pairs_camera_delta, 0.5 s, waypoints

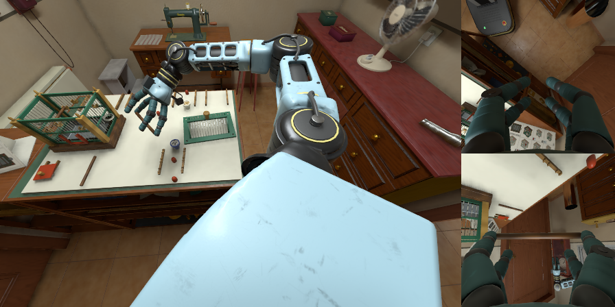R -280 -109 483, -61 78 12, 68 60 -42, 112, tips 19 -69 129, 19 71 128, -19 53 134, -19 -52 134. L -635 271 75, -1 54 84, -70 60 -39, 23, tips 19 19 131, 19 -19 131, -19 -19 131, -19 20 132. Base. Head -58 57. Camera 563, 0 -54 -84

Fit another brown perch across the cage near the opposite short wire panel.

R: position x=-6 y=+4 z=-6 rotation rx=-0.1 ry=-0.2 rz=+0.1 grip=-2 thumb thumb_x=+0 thumb_y=+10 thumb_z=+4 index index_x=+0 index_y=-18 index_z=+6 middle middle_x=+0 middle_y=+0 middle_z=+0 | L: position x=+0 y=+0 z=+0 grip=+1 thumb thumb_x=+0 thumb_y=+1 thumb_z=+0 index index_x=+0 index_y=+0 index_z=+0 middle middle_x=+0 middle_y=-1 middle_z=+0 ring ring_x=+0 ring_y=+0 ring_z=+0 | base forward=+0 left=+0 turn_left=+0.0 | head pan=+0.3 tilt=+0.0
